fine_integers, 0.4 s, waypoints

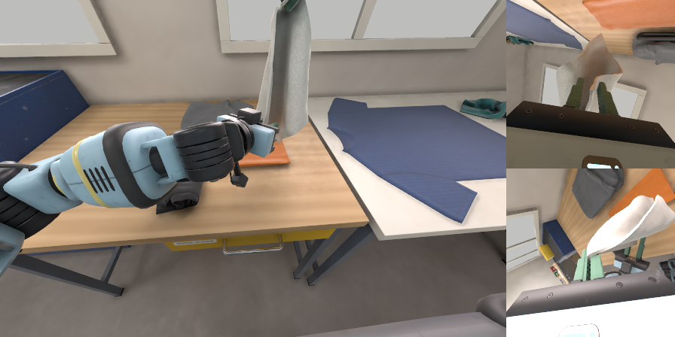R 622 -111 1206, 37 61 -70, -35 -61 -71, 3. L 575 -77 992, 77 -56 -31, 59 81 1, 27. Base. Head -6 46. Camera 225 -8 1209, 70 -7 -72, -10 -99 0
62169,-11076,120641,-22842,6170,-2712,299,57527,-7677,99221,5950,18082,-4246,2669,0,0,0,-1007,7974

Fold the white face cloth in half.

62110,-11031,120680,-22826,6200,-2701,0,57463,-7607,99224,5994,18058,-4262,14,79,36,2,-996,7954
